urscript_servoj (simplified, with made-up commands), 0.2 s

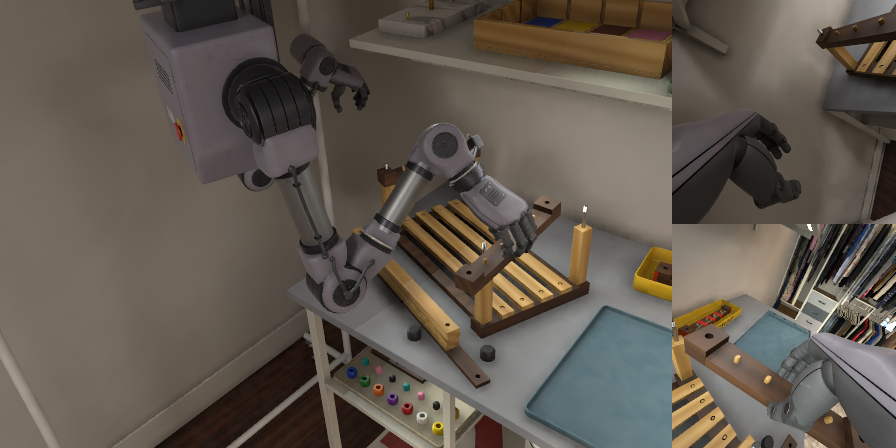R joints 3 7 133 -27 -109 59, 393 -379 254, 21 4 -98, 35 -94 3, 34, tips 15 22 124, 23 71 126, 5 71 126, -13 70 122, -32 65 109. L joints 7 6 138 -6 -104 -20, 420 339 273, 7 37 -93, -98 18 0, 39, tips 15 -20 124, 23 -73 126, 5 -74 125, -13 -73 121, -34 -74 110. Torso joints 689. Base. Camera -237 -1129 924, 31 79 -54, 90 -42 -11
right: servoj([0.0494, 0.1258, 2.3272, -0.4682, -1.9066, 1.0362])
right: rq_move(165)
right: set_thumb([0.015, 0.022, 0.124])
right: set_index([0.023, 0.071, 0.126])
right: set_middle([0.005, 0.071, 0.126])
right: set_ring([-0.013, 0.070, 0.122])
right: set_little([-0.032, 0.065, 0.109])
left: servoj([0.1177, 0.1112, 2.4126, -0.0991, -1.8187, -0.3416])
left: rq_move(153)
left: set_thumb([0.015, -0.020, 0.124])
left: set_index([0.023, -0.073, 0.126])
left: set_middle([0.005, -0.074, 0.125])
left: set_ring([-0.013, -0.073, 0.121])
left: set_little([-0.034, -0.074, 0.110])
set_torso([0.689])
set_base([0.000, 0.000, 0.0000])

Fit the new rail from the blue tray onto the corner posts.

right: servoj([0.0697, 0.1047, 2.3094, -0.4940, -1.9064, 1.0281])
right: rq_move(204)
right: set_thumb([0.020, 0.057, 0.111])
right: set_index([0.021, 0.050, 0.119])
right: set_middle([0.005, 0.060, 0.122])
right: set_ring([-0.013, 0.066, 0.121])
left: servoj([0.1221, 0.1088, 2.4082, -0.0980, -1.8174, -0.3463])
left: rq_move(151)
left: set_index([0.022, -0.074, 0.125])
left: set_ring([-0.013, -0.074, 0.121])
set_base([0.000, 0.000, -0.0003])
